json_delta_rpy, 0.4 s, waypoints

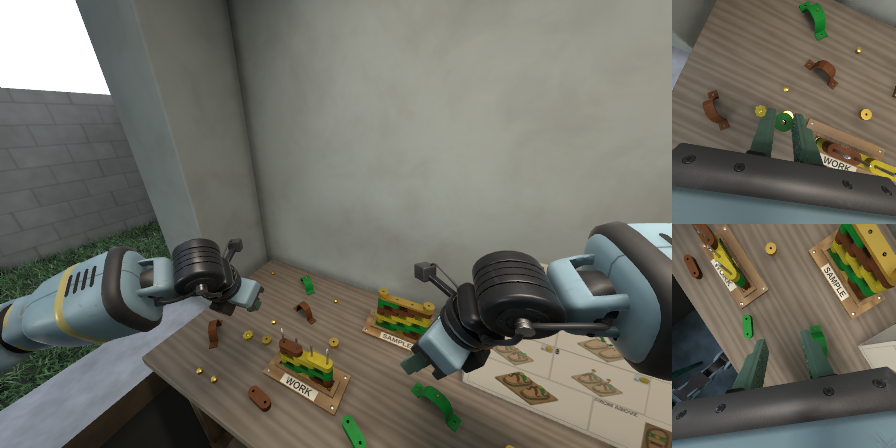R 461 -80 183, 24 31 -92, 79 -62 0, 40. L 555 281 150, 50 -1 -86, -11 -99 -5, 21. Base. Camera 194 15 548, 89 15 -43, 16 -99 0

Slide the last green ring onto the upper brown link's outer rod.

{"right": {"position": {"x": -18.8, "y": -116.9, "z": -1.8}, "rotation": {"roll": -4.7, "pitch": 3.1, "yaw": -16.0}}, "left": {"position": {"x": -50.2, "y": -66.4, "z": 11.1}, "rotation": {"roll": 0.6, "pitch": 1.0, "yaw": -9.7}, "grip": 0.00}}
